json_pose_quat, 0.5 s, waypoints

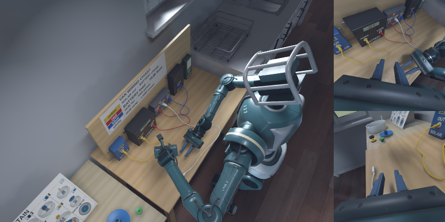R 334 246 70, 14 86 -49, 99 -16 0, 28. L 394 324 219, 44 -50 -74, -75 -66 0, 28. Base. Camera 1 721 1314, 39 -43 -81, -81 -59 -7
{"right": {"position": [0.334, 0.246, 0.070], "rotation": [0.329, -0.657, -0.560, -0.384], "gripper": 0.028}, "left": {"position": [0.394, 0.324, 0.219], "rotation": [0.148, 0.850, -0.386, 0.328], "gripper": 0.028}, "base": [0.000, 0.000, 0.000]}

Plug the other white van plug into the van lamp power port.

{"right": {"position": [0.278, 0.284, 0.057], "rotation": [0.310, -0.644, -0.610, -0.341]}}
